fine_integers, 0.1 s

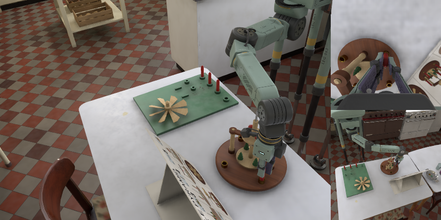R 716 436 84, 0 -1 -100, 92 38 0, 12. Base. Camera 1193 845 846, -30 -71 -64, -89 46 -9
71571,43623,8399,17471,26085,-75,1162,0,0,0

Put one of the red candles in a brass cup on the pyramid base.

71563,43628,8422,17470,26090,-78,3582,4,1,0
